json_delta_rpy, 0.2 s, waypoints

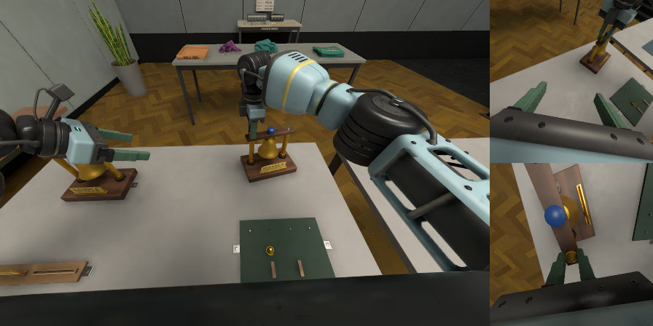R 632 -50 1008, -1 0 -100, -99 -14 1, 23. L 487 261 1087, 53 -55 -64, -72 -70 1, 90. Base. Camera 167 -4 1364, 67 -3 -74, -4 -100 0

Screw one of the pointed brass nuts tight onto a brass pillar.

{"right": {"position": {"x": 0.0, "y": 0.1, "z": 0.0}, "rotation": {"roll": 0.0, "pitch": 0.0, "yaw": -0.5}, "grip": 0.31}, "left": {"position": {"x": -0.1, "y": 0.1, "z": 0.0}}, "base": {"forward": -0.1, "left": 0.0, "turn_left": 0.0}}
